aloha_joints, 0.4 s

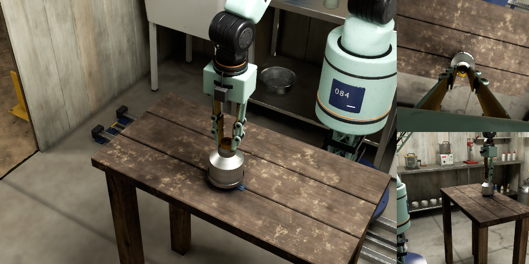R joints 11 36 101 0 43 164, 791 -144 172, 0 0 -100, -9 100 0, 36. Torso joints 157. Camera 1777 396 1124, -65 -42 -64, -54 84 0
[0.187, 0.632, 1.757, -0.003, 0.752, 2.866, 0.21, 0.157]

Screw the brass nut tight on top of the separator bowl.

[0.186, 0.634, 1.756, -0.002, 0.753, 2.869, 0.29, 0.157]
